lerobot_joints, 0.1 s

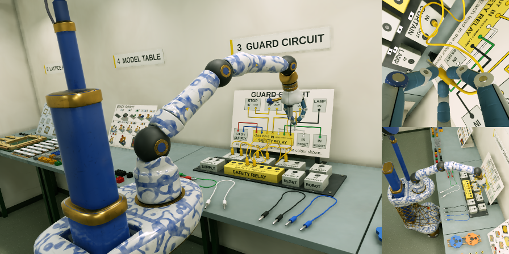R joints 12 53 -12 47 19 65 -30, 727 -175 984, 32 3 -95, 94 9 32, 15, tips 0 -20 146, 13 3 145, -12 3 145. Torso joints 499. Base. Camera -553 -697 1322, 73 64 -24, 63 -77 -12
{"j1.pos": 12.4, "j2.pos": 52.7, "j3.pos": -12.3, "j4.pos": 46.7, "j5.pos": 19.3, "j6.pos": 64.7, "j7.pos": -29.8, "grip.pos": 10, "thumb_x.pos": 0.0, "thumb_y.pos": -20.2, "thumb_z.pos": 145.7, "index_x.pos": 12.7, "index_y.pos": 3.3, "index_z.pos": 145.4, "middle_x.pos": -12.5, "middle_y.pos": 3.4, "middle_z.pos": 145.3, "t1.pos": 498.7, "forward.pos": 0.0, "left.pos": 0.0, "turn_left.pos": 0.0}

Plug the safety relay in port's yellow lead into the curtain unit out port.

{"j1.pos": 11.3, "j2.pos": 56.2, "j3.pos": -13.7, "j4.pos": 48.4, "j5.pos": 21.2, "j6.pos": 59.4, "j7.pos": -30.6, "grip.pos": 0, "thumb_x.pos": 0.0, "thumb_y.pos": -20.3, "thumb_z.pos": 145.7, "index_x.pos": 5.5, "index_y.pos": 1.8, "index_z.pos": 142.5, "middle_x.pos": -5.2, "middle_y.pos": 2.1, "middle_z.pos": 142.3, "t1.pos": 499.6, "forward.pos": 0.0, "left.pos": 0.0, "turn_left.pos": 0.0}
